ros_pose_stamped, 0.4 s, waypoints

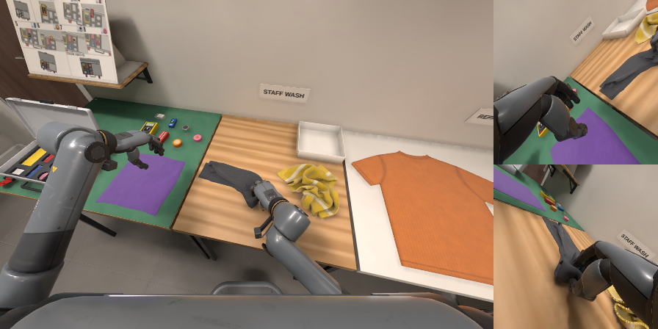R 433 -41 820, 27 11 -96, 89 36 29, 18, tips 18 35 120, 25 67 123, 6 73 123, -15 73 121. L 501 306 974, 9 -4 -100, -87 47 -10, 44, tips 16 -17 123, 26 -77 125, 6 -77 124, -15 -77 121. Base. Head 0 53. Camera 125 0 1435, 61 0 -80, 0 -100 0
right_pose: {position: {x: 0.4335, y: -0.0414, z: 0.8198}, orientation: {x: 0.552, y: 0.820, z: 0.123, w: 0.082}}
right_gripper: {position: 0.0184}
right_thumb: {thumb_x: 0.0179, thumb_y: 0.0353, thumb_z: 0.1201}
right_index: {index_x: 0.0254, index_y: 0.0674, index_z: 0.1232}
right_middle: {middle_x: 0.0056, middle_y: 0.0730, middle_z: 0.1234}
right_ring: {ring_x: -0.0149, ring_y: 0.0731, ring_z: 0.1211}
left_pose: {position: {x: 0.5006, y: 0.3063, z: 0.9738}, orientation: {x: -0.511, y: 0.858, z: -0.040, w: 0.029}}
left_gripper: {position: 0.0438}
left_thumb: {thumb_x: 0.0164, thumb_y: -0.0169, thumb_z: 0.1234}
left_index: {index_x: 0.0263, index_y: -0.0771, index_z: 0.1245}
left_middle: {middle_x: 0.0056, middle_y: -0.0772, middle_z: 0.1244}
left_ring: {ring_x: -0.0153, ring_y: -0.0774, ring_z: 0.1211}
base: {forward: 0.0000, left: 0.0000, turn_left: 0.000}
head: {pan: 0.000, tilt: 0.920}

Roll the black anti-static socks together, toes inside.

right_pose: {position: {x: 0.4378, y: -0.0406, z: 0.8183}, orientation: {x: 0.552, y: 0.820, z: 0.124, w: 0.083}}
right_gripper: {position: 0.0000}
right_thumb: {thumb_x: 0.0197, thumb_y: 0.0542, thumb_z: 0.1139}
right_index: {index_x: 0.0241, index_y: 0.0523, index_z: 0.1193}
right_middle: {middle_x: 0.0056, middle_y: 0.0603, middle_z: 0.1213}
right_ring: {ring_x: -0.0137, ring_y: 0.0633, ring_z: 0.1211}
left_pose: {position: {x: 0.5001, y: 0.3061, z: 0.9745}, orientation: {x: -0.511, y: 0.858, z: -0.041, w: 0.029}}
left_gripper: {position: 0.0440}
left_thumb: {thumb_x: 0.0165, thumb_y: -0.0167, thumb_z: 0.1234}
left_index: {index_x: 0.0267, index_y: -0.0772, index_z: 0.1245}
left_middle: {middle_x: 0.0056, middle_y: -0.0773, middle_z: 0.1244}
left_ring: {ring_x: -0.0158, ring_y: -0.0774, ring_z: 0.1210}
base: {forward: 0.0001, left: 0.0000, turn_left: 0.000}
